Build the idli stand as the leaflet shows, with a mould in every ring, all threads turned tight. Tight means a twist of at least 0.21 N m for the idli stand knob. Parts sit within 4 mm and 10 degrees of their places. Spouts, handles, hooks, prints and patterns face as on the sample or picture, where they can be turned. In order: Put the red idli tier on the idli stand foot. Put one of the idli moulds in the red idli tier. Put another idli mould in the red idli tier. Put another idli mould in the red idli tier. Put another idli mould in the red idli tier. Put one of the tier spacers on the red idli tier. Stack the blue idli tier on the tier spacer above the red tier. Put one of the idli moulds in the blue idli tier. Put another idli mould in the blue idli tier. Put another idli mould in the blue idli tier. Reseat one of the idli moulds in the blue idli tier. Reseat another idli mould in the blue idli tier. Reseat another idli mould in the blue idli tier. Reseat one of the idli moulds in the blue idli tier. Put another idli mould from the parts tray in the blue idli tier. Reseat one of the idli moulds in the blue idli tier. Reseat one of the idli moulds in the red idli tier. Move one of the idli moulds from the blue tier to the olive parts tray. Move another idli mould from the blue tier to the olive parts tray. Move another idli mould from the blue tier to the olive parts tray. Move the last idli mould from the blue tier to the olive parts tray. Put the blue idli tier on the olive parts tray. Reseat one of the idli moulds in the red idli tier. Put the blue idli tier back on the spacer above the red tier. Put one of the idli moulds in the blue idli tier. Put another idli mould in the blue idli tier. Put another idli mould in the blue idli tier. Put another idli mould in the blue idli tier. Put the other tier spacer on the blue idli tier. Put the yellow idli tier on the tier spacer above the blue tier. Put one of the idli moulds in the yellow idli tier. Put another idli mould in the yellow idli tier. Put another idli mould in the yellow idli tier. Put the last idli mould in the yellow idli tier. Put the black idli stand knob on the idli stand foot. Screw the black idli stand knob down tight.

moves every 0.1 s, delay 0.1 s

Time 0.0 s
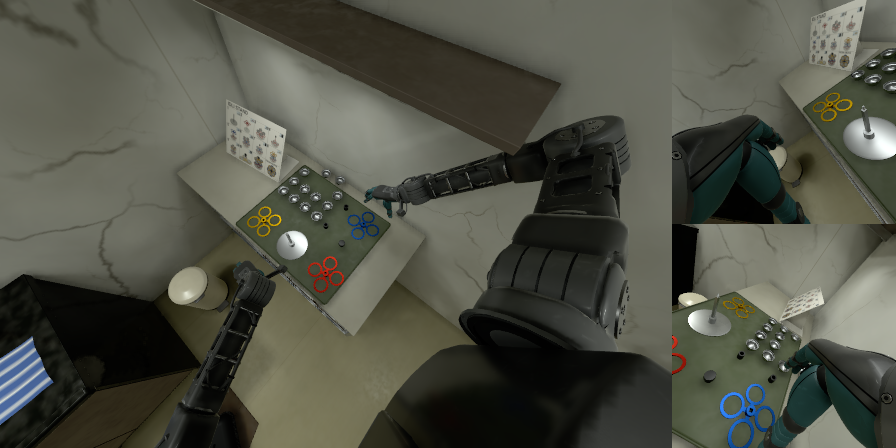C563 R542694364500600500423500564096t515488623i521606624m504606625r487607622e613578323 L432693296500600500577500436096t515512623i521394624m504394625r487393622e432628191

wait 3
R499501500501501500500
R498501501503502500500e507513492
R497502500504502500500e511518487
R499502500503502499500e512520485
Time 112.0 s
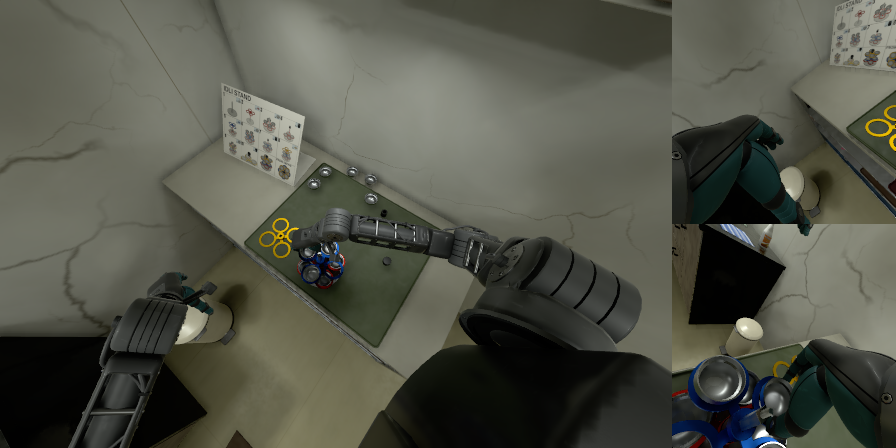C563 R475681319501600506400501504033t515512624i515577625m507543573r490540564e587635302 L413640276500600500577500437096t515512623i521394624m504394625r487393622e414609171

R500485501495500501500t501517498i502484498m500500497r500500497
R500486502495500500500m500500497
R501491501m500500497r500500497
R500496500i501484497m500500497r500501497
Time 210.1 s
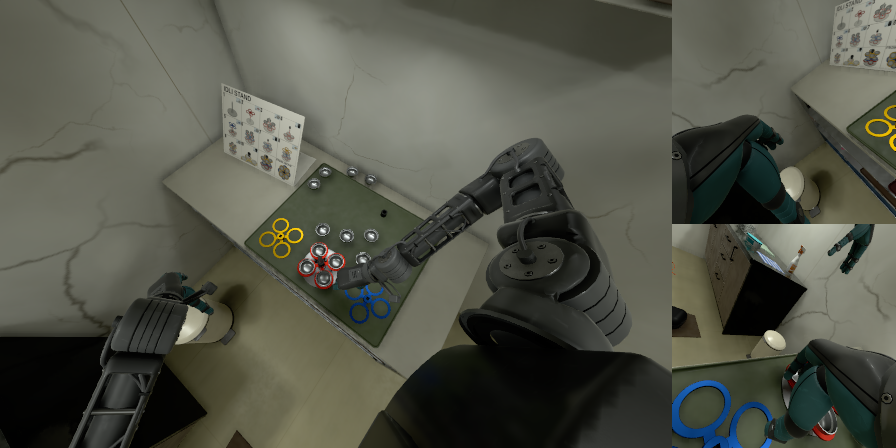C563 R509689290495600506401495489042t515508624i515586625m506544574r490540566e601592332 L413640276500600500577500437096t515512623i521394624m504394625r487393622e414609171

R480494505518492501500
R479494505517492501500
R478494505517492501500
R476495507518492501500
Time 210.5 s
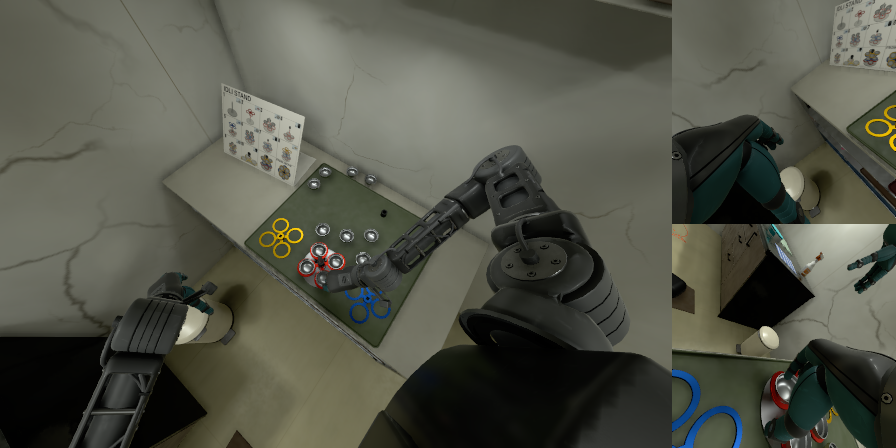C563 R501686292491595529403498477042t515508624i515586625m506544574r490540566e594598333 L413641276500600500577500437096t515512623i521394624m504394625r487393622e414609171

R476496507517492501500
R478499506515493501500
R483502505511495501500
R491502503506497501500
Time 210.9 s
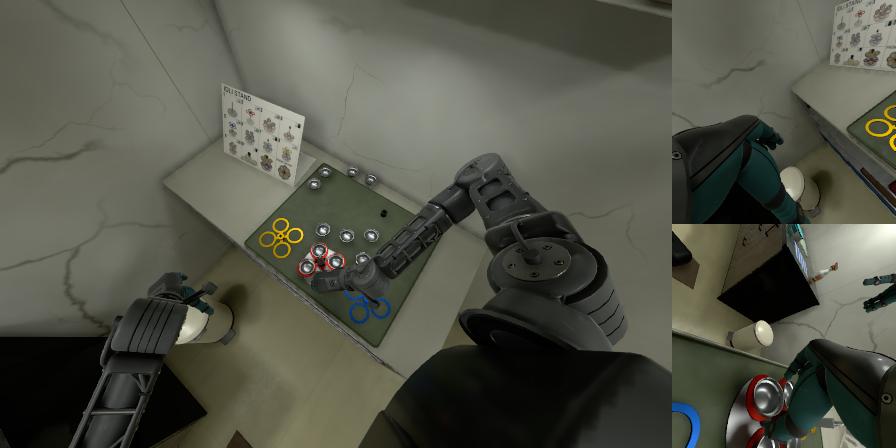C563 R491685296486586548405503468042t515508624i515586625m506544574r490540566e587604333 L413640276500600500577500437096t515512623i521394624m504394625r487393622e414610171

R497501502
hold
hold
hold
R499507500e495501501
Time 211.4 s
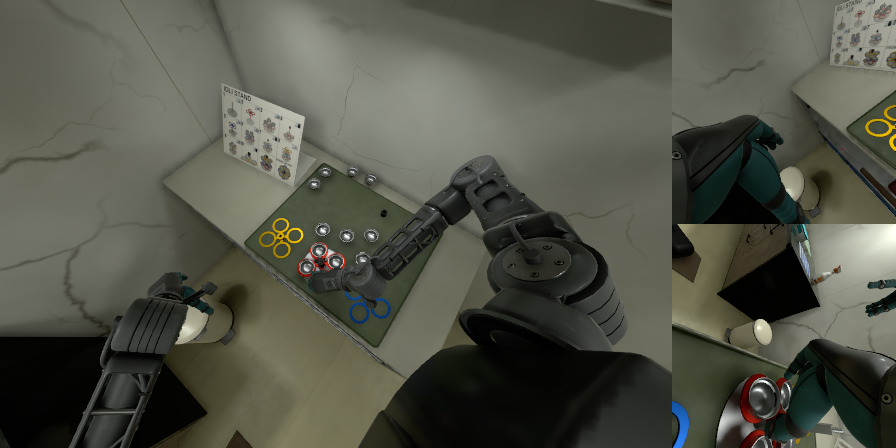C563 R490685297485585551406503466042t515508624i515586625m506544574r490540566e585605333 L413640276500600500577500437096t515512623i521394624m504394625r487393622e414609171

R498513500
R498516500
R500514500t500506500i500495500
R501511501
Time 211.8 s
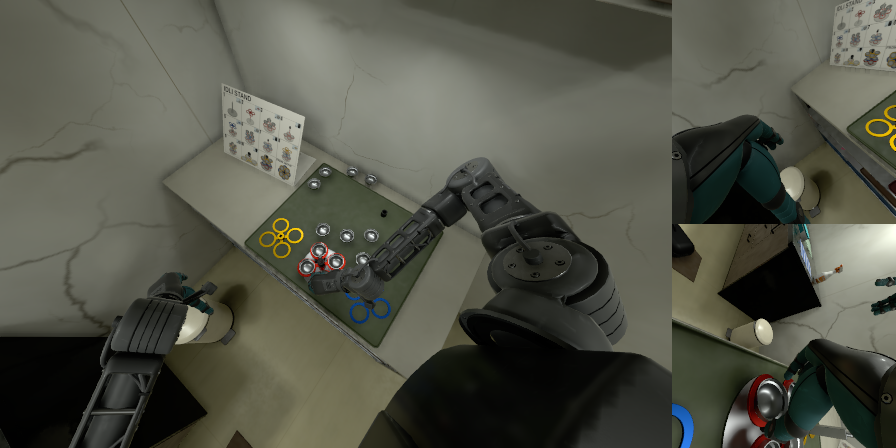C563 R489690296485585551406503466042t515508624i515586625m506544574r490540566e583607333 L413640276500600500577500437096t515512623i521394624m504394625r487393622e414610171

R500506500t500506500i500495500
Ri500495500
Rt501498500i501495500
Rt501502500i501496500
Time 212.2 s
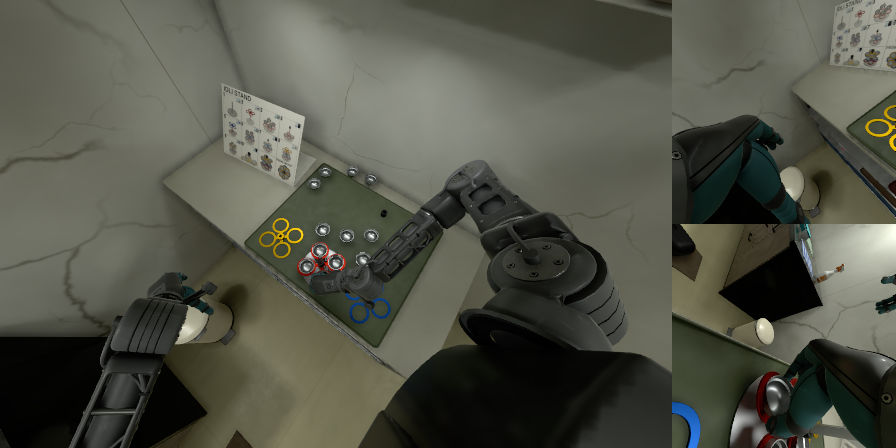C563 R489692297485585551406503466034t514513624i514580626m506544574r490540566e582608332 L413640276500600500577500437096t515512623i521394624m504394625r487393622e414609171

Rt501510499i501492499m500500497r500501498
R500497501497500499500t501517498i501487498r500500497
R500493501494500498500t501517498i501486498m500500497
R499490502490500497500t501518498i501484498m500500497r500500497
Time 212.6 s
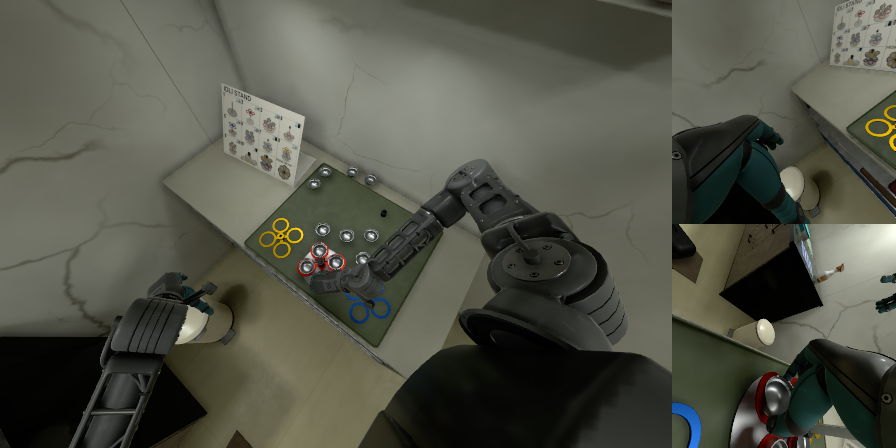C563 R489691297485586549406503466032t515514624i515578625m506544571r490540563e583608332 L413640276500600500577500437096t515512623i521394624m504394625r487393622e414609171

R499491503487500497500m500500497r500500497
R499491503485501496500m500500497
R499492503484500496500i502483497m500500497r500501497
R499491503484500496500
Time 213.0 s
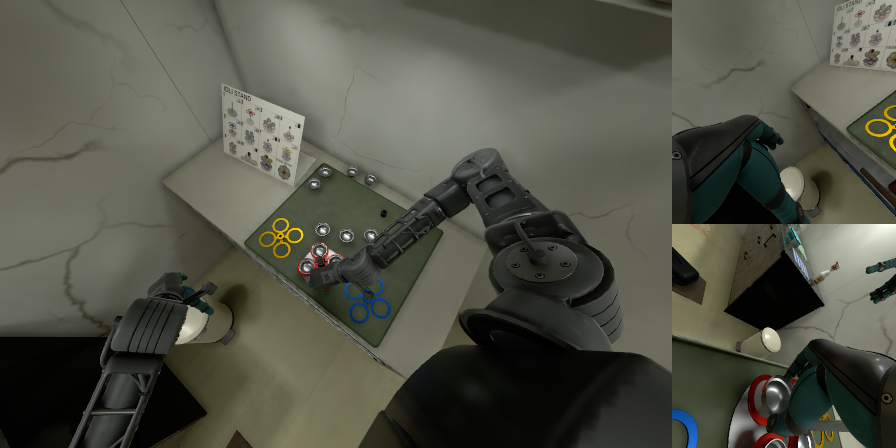C563 R489688297490594532406502466032t515515625i514579625m506544568r490540560e584602335 L413640276500600501577500437096t515512623i521394624m504394625r487393622e414609171

R499492504486500496500m500500497r500501497
R499494502491500498500
R500498500496500499500
Rm500501498r500501499
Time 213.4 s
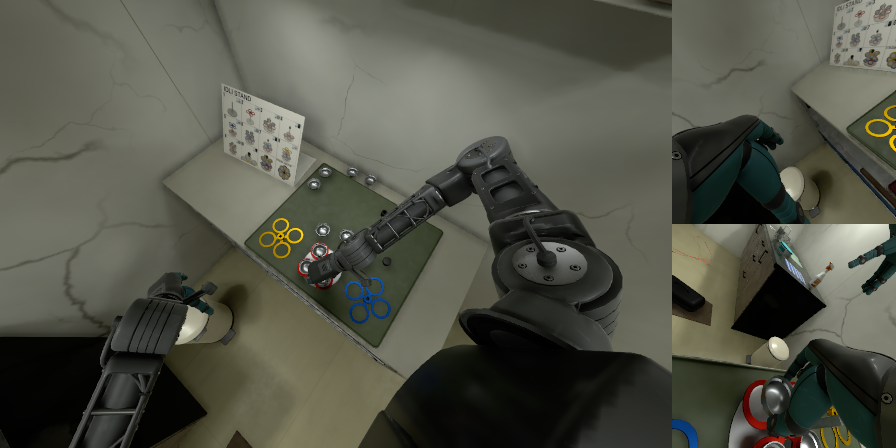C563 R489686297494598517406500466032t515514625i515578625m506544565r490541557e584596337 L413640276500600501577500437096t515512623i521394624m504394625r487393622e414610171

hold
hold
R500508500
R500516500
R500519500
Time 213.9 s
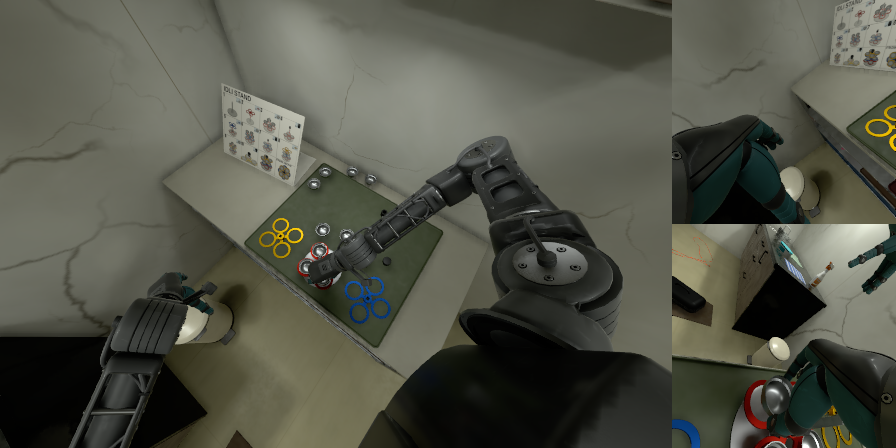C563 R489687297494598516406500466032t515514625i515578625m506545563r490542556e584596337 L413640276500600500577500437096t515512623i521394624m504394625r487393622e414609171

R500515499t501513498i501487498
R500509500t500504500i500496500
Rt500499500i500501500
Rt500497500i500503500
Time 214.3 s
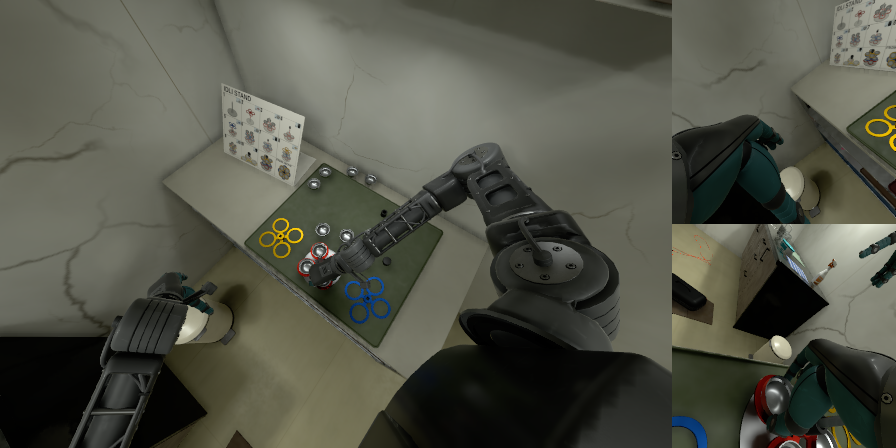C563 R489693297494598516406500466033t515514625i515579625m506545563r490542556e583600336 L413640276500600500577500437096t515512623i521394624m504394625r487393622e414610171

Rt500495500i500505500
Rt500494500i500505500m500499505r500499504
Rm500498507r500498506
Ri501501500m500498508r500498507
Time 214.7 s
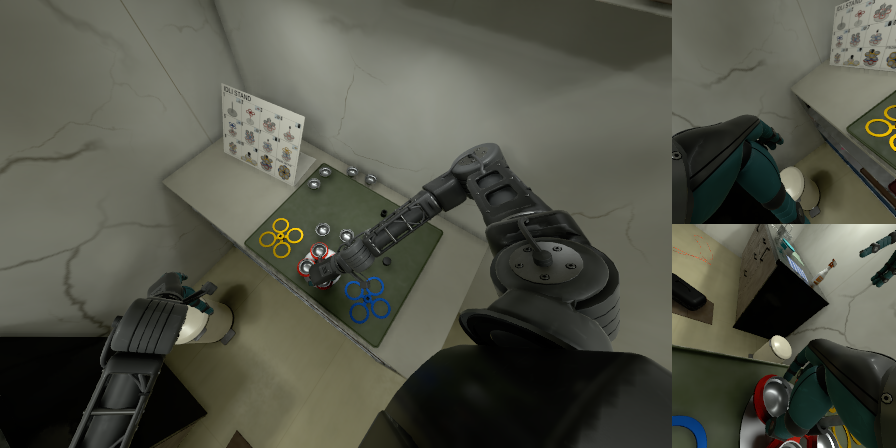C563 R489693297494598516406500466040t515509625i514584625m506544564r490542557e583600336 L413640276500600500577500437096t515512623i521394624m504394625r487393622e414610171

Rt501500500m500500506r500499505
Rt500501500m500501504r500500504
Rt500502500e507507495
Re513513490
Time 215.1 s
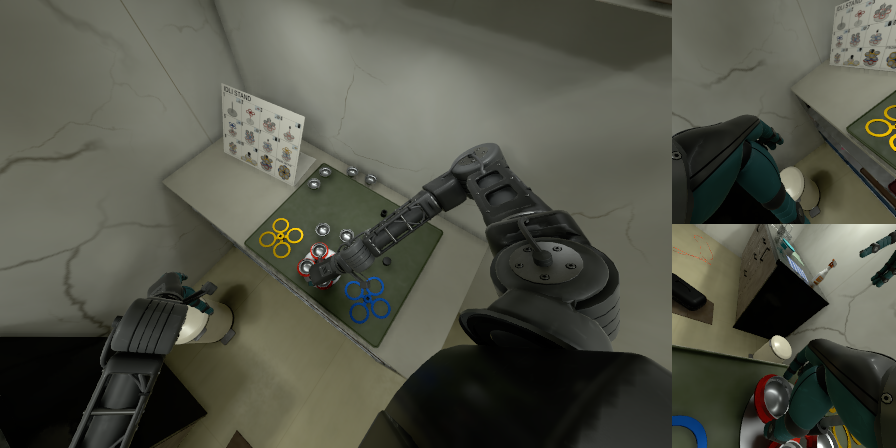C563 R489693297494598516406500466042t515507625i515585625m506543573r490540565e583600336 L413640276500600500577500437096t515512623i521394624m504394625r487393622e414609171

Rm500500501e515516487
Re514515487
R500501500e514515486
Re513516485
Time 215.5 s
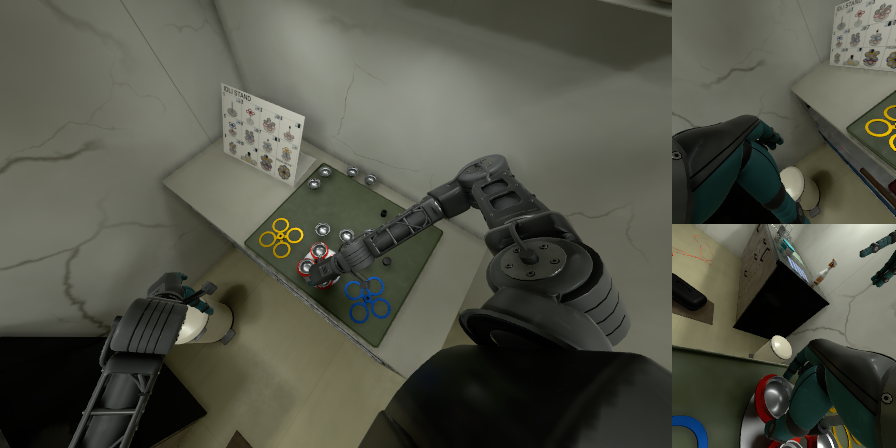C563 R489693297494598516406500466041t515508625i515585625m506544574r490540566e588605332 L413640276500600500577500437096t515512623i521394624m504394625r487393622e414609171

Re513516484
Re513517483
Re513517481
Re512518479
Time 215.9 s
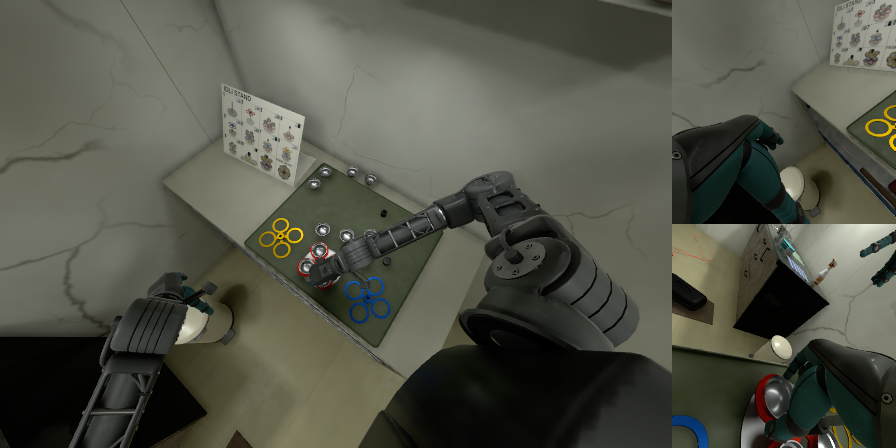C563 R489693297494598516406500466041t515508625i515585625m506543574r490540566e593611326 L413640276500600500577500437096t515512623i521394624m504394625r487393622e414609171

Re512518477
Re511519475
Rt501501499e511520473
Re510520470
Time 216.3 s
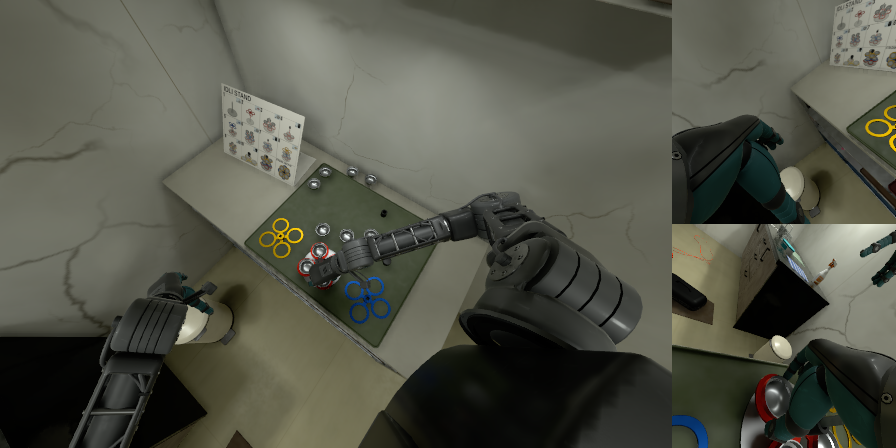C563 R489693297494598516406500465041t515508625i515585625m506543574r490540566e598619317 L413640276500600501577500437096t515512623i521394624m504394625r487393622e414609171

Ri500499500e508521467
Rt500505500i500494500m500500499r500500499e507521464
Rt500506501m500500497r500500497e505522462
Rt500504501i500494500e503518466
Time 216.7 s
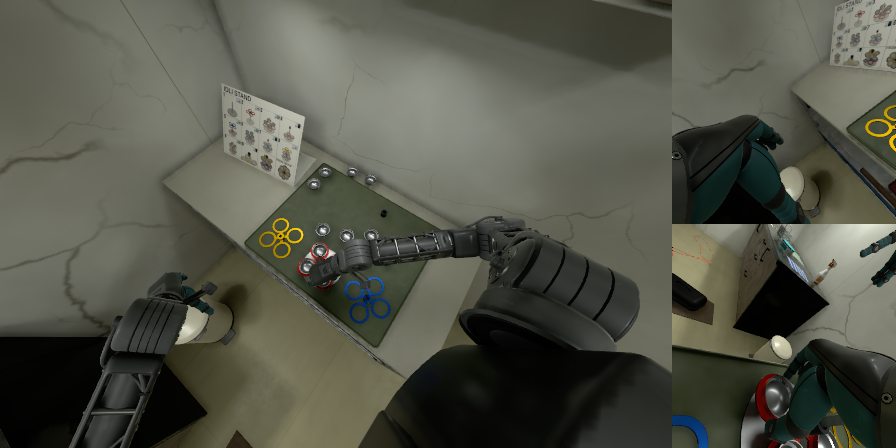C563 R489693297494598516406500465039t515510624i515584625m506544574r490540566e602627304 L413641276500600500577500437096t515512623i521394624m504394625r487393622e414610171

R501500500t500500501i500499500m500500497r500500497
Rt500501500i500498500m500500498
hold
Rr500500501
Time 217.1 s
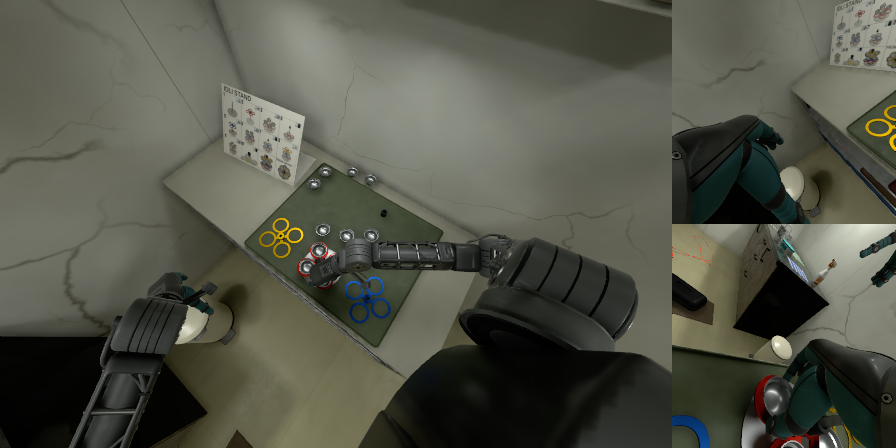C563 R489693297494598516406500465035t515512625i515580625m506544570r490540562e602631296 L413640276500600500577500437096t515512623i521394624m504394625r487393622e414609171

Rm500500501
R500499500t500501500i500499500
R501494498499500500500t500501500m500500501r500500499
R503489497498500499500t500499500i500502500m500500499
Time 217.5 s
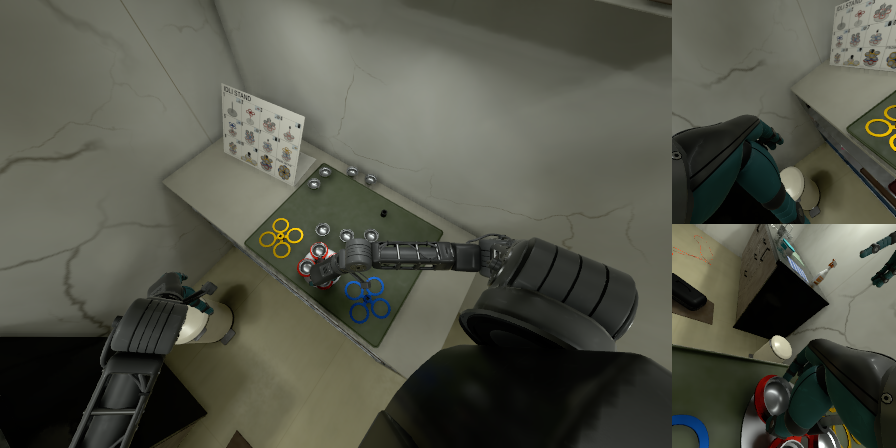C563 R489693297494598517406500465034t515513625i515580626m506544571r490540563e602631296 L413641276500600500577500437096t515512623i521394624m504394625r487393622e414609171

R508488496497499498500t500496500i500504500
R514490494495498498500t500503500i500497500m500500503r500500504
R522495492493496497500t501510499i501489499m500500502r500500502
R528498490490495495500t501517498i501483498m500500498r500501499e516481512
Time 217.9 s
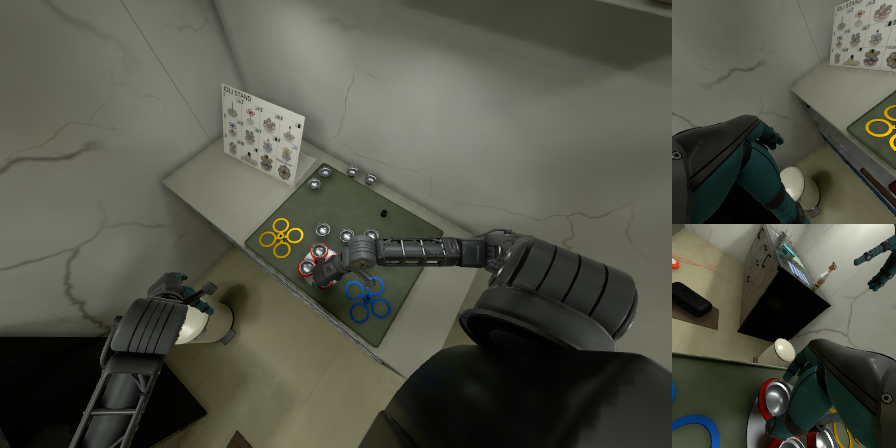C563 R493688295496599511407500464034t515513625i515580626m506543572r490540564e605628298 L413640276500600501577500437096t515512623i521394624m504394625r487393622e414610171

R534501489487494493500t500504500i500495500m500500502r500500502e516478514
R537503487485493492500
R539505487484492492500t500503500i500496500m500500502r500500501
R539506487484493492500t499500500i499501500m500500501r500500501
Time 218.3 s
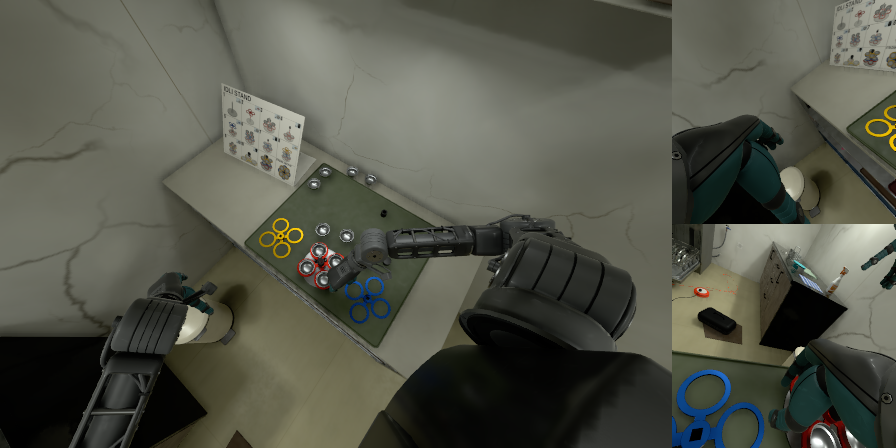C563 R508689289505600494411502455022t515520624i516572625m506543574r490540566e611620303 L413641276500600501577500437096t515512623i521394624m504394625r487393622e414610171

R538508488485493493500
R536509488486494493500
R528510490490495495500t500499500
R519509493493497497500
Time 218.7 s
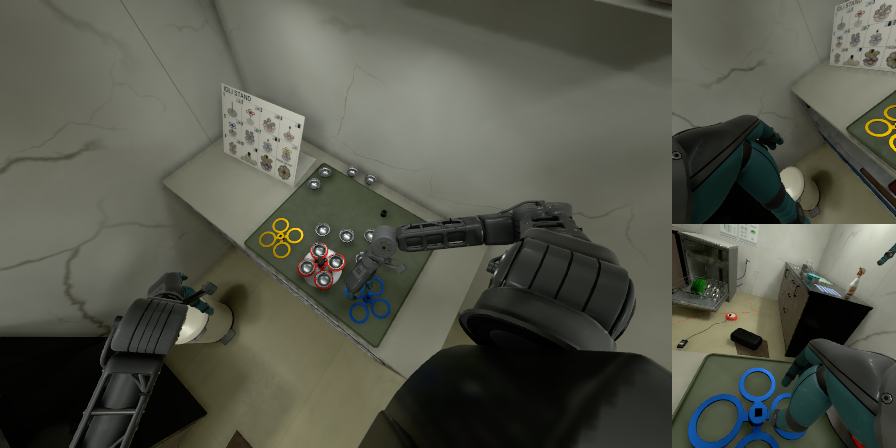C563 R523692284516595475415501447021t515521624i515572625m506543574r490540566e616612308 L413641276500600501577500437096t515512623i521394624m504394625r487393622e414610171

R509506496
R503503499499500499500
hold
hold
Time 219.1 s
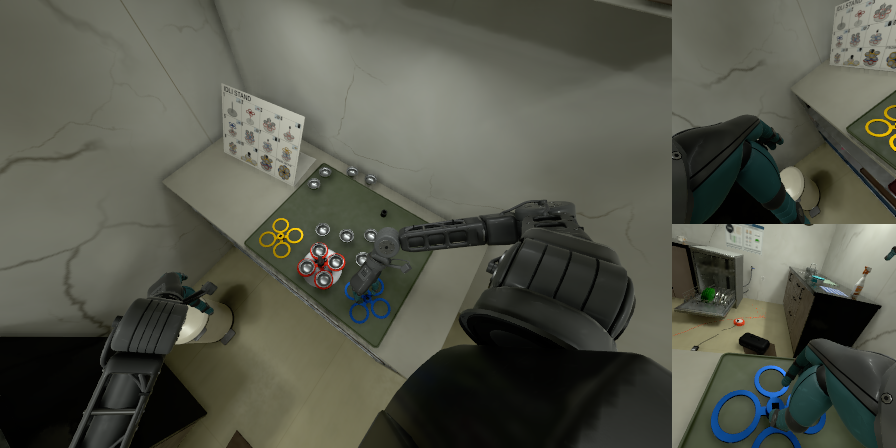C563 R527694282519594471416500446021t515521624i515572625m506543574r490540566e616611308 L413641276500600500577500437096t515512623i521394624m504394625r487393622e414610171

R500501500
R500507500500498500500
R500513499
R500516499500498500500
R500514499t500504500i500496500
